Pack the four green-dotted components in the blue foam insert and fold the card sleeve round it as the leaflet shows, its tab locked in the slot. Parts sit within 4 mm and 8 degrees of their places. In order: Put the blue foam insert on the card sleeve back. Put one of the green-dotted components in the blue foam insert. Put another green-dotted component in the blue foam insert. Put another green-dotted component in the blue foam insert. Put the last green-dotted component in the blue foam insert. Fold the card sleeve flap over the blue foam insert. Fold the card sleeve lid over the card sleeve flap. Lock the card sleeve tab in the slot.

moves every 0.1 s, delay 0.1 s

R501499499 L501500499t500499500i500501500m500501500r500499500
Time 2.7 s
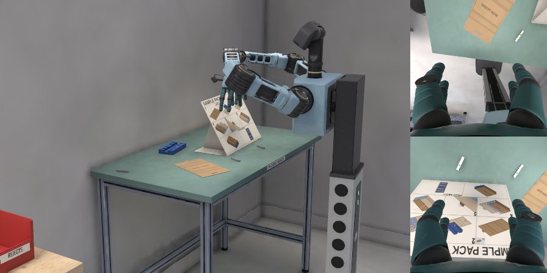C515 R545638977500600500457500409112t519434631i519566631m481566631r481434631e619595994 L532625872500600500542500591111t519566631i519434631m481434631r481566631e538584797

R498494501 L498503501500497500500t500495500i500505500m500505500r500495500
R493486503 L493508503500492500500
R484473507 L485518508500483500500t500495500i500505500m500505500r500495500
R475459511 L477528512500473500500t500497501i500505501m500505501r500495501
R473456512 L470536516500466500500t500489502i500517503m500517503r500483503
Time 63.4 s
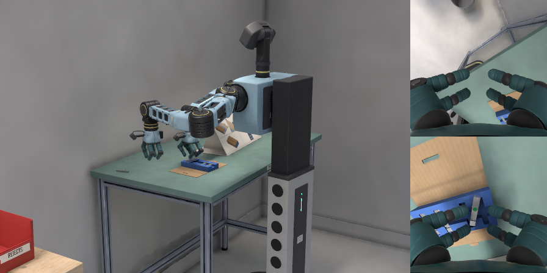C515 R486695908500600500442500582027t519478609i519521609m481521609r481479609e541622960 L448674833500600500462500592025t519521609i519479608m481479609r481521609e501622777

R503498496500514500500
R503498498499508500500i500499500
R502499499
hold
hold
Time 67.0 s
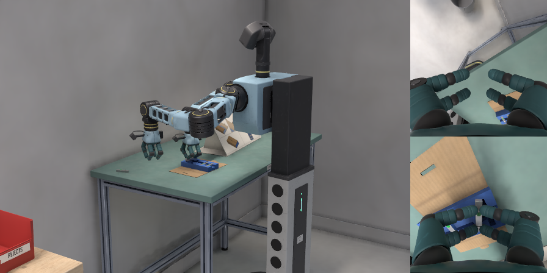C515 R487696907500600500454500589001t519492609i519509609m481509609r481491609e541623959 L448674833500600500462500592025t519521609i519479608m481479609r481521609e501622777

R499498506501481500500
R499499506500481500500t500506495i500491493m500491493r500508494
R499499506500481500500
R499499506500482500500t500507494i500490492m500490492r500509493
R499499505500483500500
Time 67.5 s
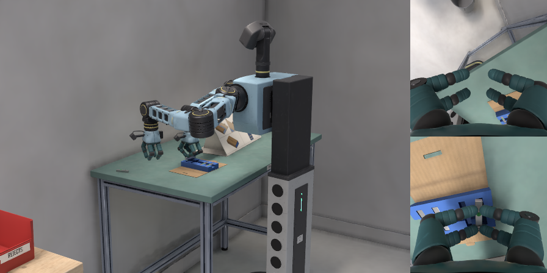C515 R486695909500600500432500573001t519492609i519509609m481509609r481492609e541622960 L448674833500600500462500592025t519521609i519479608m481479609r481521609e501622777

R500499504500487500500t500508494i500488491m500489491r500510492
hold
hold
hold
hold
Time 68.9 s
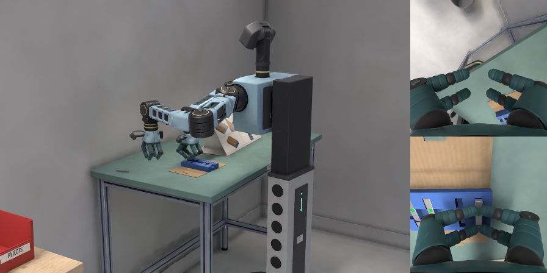C515 R486697911501600500420500561001t519492609i519509609m481509609r481492609e541623960 L448674833500600500462500592025t519521609i519479608m481479609r481521609e501622777

R501504500
hold
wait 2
Rt500506495i500491493m500491493r500507495
R502499500t500502499i500497498m500497498r500503499
R502498500t500499500i500501500m500501500r500499500
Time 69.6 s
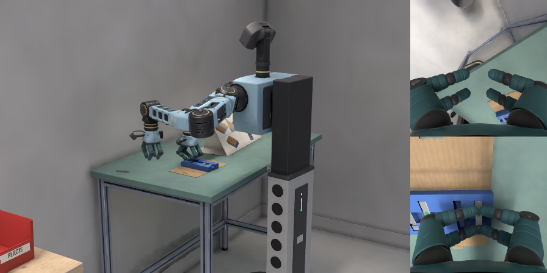C515 R485699911500600500420500560001t519492609i519509609m481509609r481492609e541624960 L448674833500600500462500592025t519521609i519479608m481479609r481521609e501622777

R501496500t500496500i500504500m500504500r500496500
R501493500t500494500i500506500m500506500r500494500
R501489500t500488500i500511500m500512500r500488500
R502484500
R502480501m500507500 L501500501
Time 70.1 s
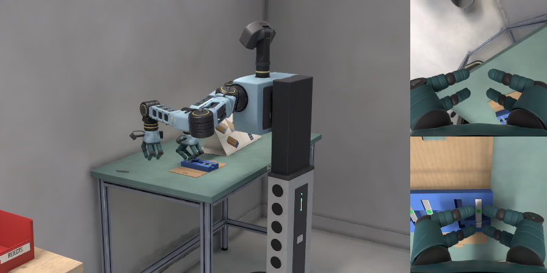C515 R485697911500600500420500561013t519485609i519514609m481514609r481486609e541623960 L448674833500600500462500592025t519521609i519479608m481479609r481521609e501622777

R507479506500501500500 L497502507500503500500
R514478513500504500500 L490505515500506500500
R525470524500507500500 L480510528500511500500
R534461535500510500500 L472515540500515500500
R541453542500513500500 L466518549500519501500
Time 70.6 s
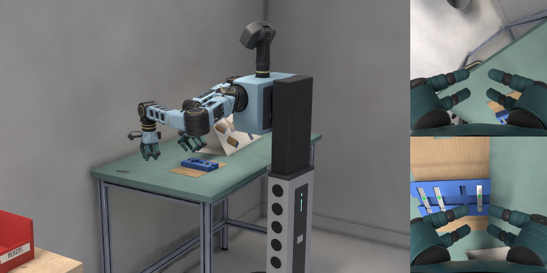C515 R489688914500600500423500564026t519479609i519521609m481521609r481479609e544618967 L445676837501600500468500595025t519521609i519479608m481479609r481521609e495620780

R543450544500514499500 L463520553500520501500
R545448545500514498500 L462520555500521502500
R545448545500514498500 L462521554501521502500
R546448545500514498500 L461520555501521502500
R546449544500514498500 L461520554501521502500
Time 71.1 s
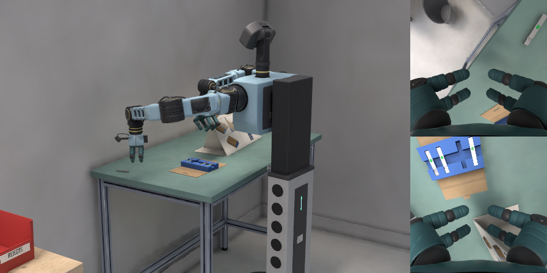C515 R507666933498600500437499578026t519479609i519521609m481521609r481479609e563606987 L428685860502600499497501600025t519521609i519479608m481479609r481521609e471613800

R545449544500514498500 L462520554501521502500
R545449545500514498500 L464519551501520502500e477502566
R545448545500514498500 L472515541501516502500e485503556
R546449545501514498500 L480509529501511502500
R547452546501514498500 L490504516501506502500
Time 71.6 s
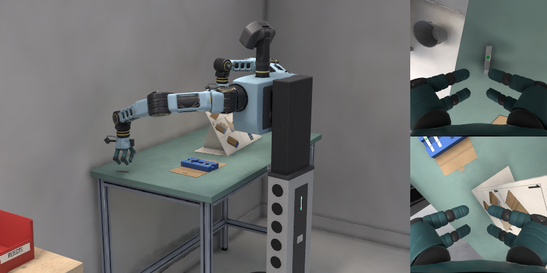C515 R526644953499600499455500589026t519479609i519521609m481521609r481479609e590599997 L412695882502600499527501596025t519521609i519479608m481479609r481521609e458613828

R549458547500515499500e558496499 L496501506501503502500
R551475550500516499500
R552495552500516499500
R551518552500516498500 L501499500
R549535550501515498500
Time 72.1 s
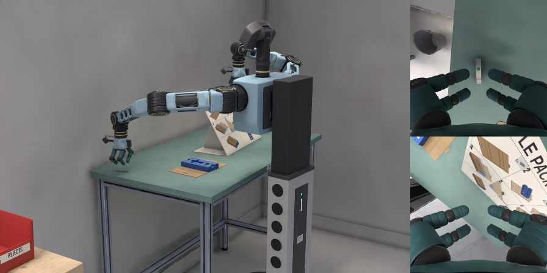C515 R547629974498600499476500597026t519479609i519521609m481521609r481479609e617600996 L409696886500600500532500595025t519521609i519479608m481479609r481521609e457614833

R547544547501515498500
R544544543501514499500
R537536534501511499500
R527526525501508499500
R516515514
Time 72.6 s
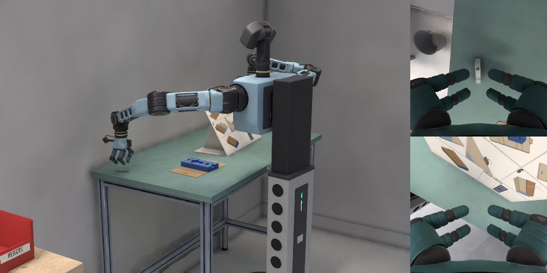C515 R567645994499600499497501600026t519479609i519521609m481521609r481479609e641610987 L409696887500600500532500595025t519521609i519479608m481479609r481521609e457614833

R507507506
hold
hold
hold
hold
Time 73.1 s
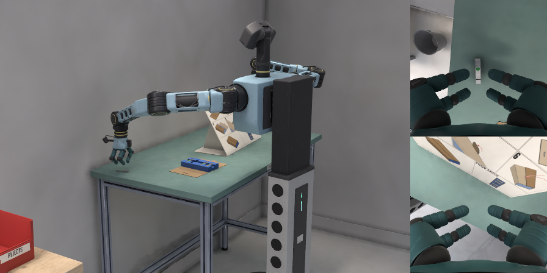C515 R570649998500600500501500600026t519479609i519521609m481521609r481479609e644611985 L409696887500600500532500595025t519521609i519479608m481479609r481521609e457614833

hold
hold
hold
R499500498 L500500499
L500500498
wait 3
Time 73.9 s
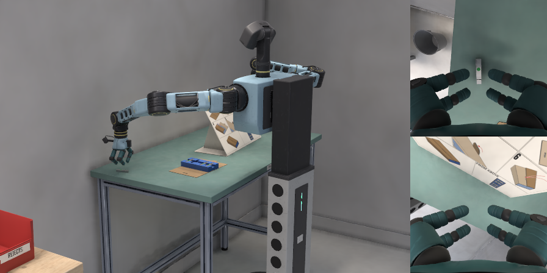C515 R570650998500600500501500600026t519479609i519521609m481521609r481479609e644611985 L409696886500600500532500595025t519521609i519479608m481479609r481521609e457614833

L501509499500498500500
L502518498500497500500
L502524498
L501522499
L501514499
hold
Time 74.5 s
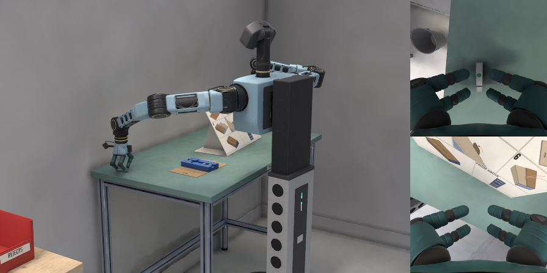C515 R570650998500600500501500600026t519479609i519521609m481521609r481479609e644611985 L409703886500600500530500596025t519521609i519479608m481479609r481521609e457617835

hold
hold
hold
Lt500495500i500504500m500504500r500495500
hold
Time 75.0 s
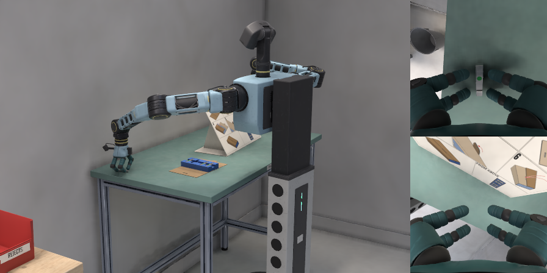C515 R570650998500600500501500600026t519479609i519521609m481521609r481479609e644611985 L409705886500600500530500596025t519521609i519479608m481479609r481520609e457618835

Lt500495500i500504500m500504500
Lt500495500i500504500m500504500r500495500
Lt500495500i500504500m500504500r500495500
Lt500495500i500504500m500504500
Lt500495500i500504500m500504500r500495500
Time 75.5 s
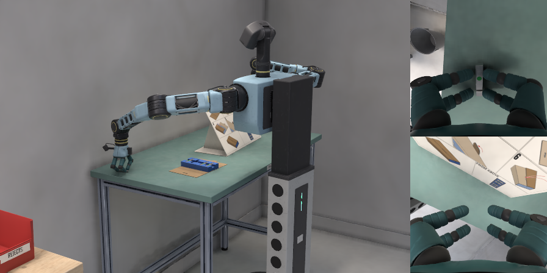C515 R570650998500600500501500600026t519479609i519521609m481521609r481479609e644611985 L409705886500600500530500596012t519513609i519485608m481485609r481514609e457618835

Lt500495500i500504500m500504500r500495500
Lt500495501i500504501m500504501
Lt500501500i500499500m500504500
Lt500499499i500502499m500502499r500498499
Lt500498497i500504497m500503497r500497498
hold
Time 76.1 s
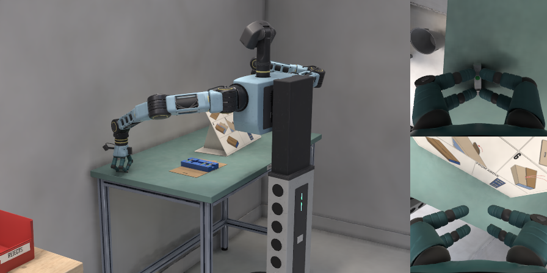C515 R570650998500600500501500600026t519479609i519521609m481521609r481479609e644611985 L409704886500600500530500596004t519509609i519488609m481490609r481509609e457618835

hold
L500499499
L500491499
L503481500500498500500t500498499i500503498m500503498r500497498
L518472504500492500500i500504498m500504498
